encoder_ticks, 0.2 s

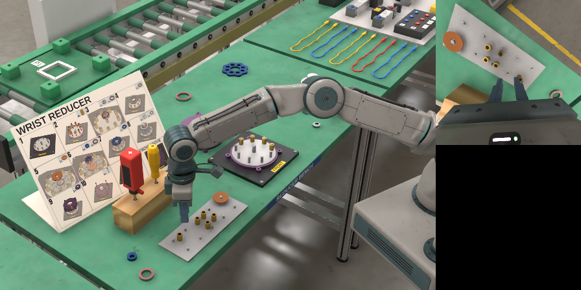R joints -53 63 30 51 -28 73 17, 354 622 69, 0 -1 -100, -87 50 0, 24. Torso joints 532. Base. Camera -707 1140 1152, 70 -41 -59, -51 -86 0
1450,2763,2395,2624,1728,2876,2240,24,532,0,0,2048

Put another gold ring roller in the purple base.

1408,2804,2389,2553,1726,2896,2246,24,532,0,0,2048
